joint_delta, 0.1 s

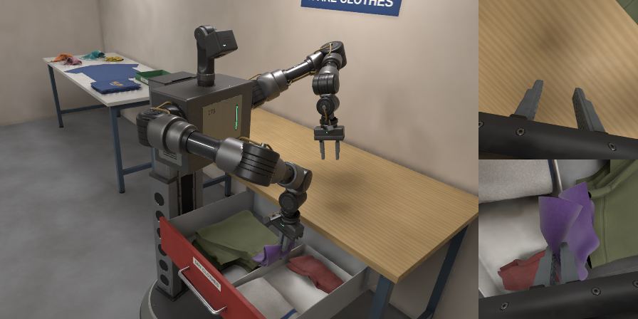R joints 91 1 -120 95 -59 3 108, 445 -30 140, -8 2 -100, -96 25 9, 8. L joints 130 50 -125 137 -69 4 99, 424 324 358, 20 0 -98, -94 -27 -20, 45. Torso joints 727. Base. Camera 917 -947 968, -54 72 -44, 79 61 4

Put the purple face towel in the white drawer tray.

R490503494453507535457497 B500500500
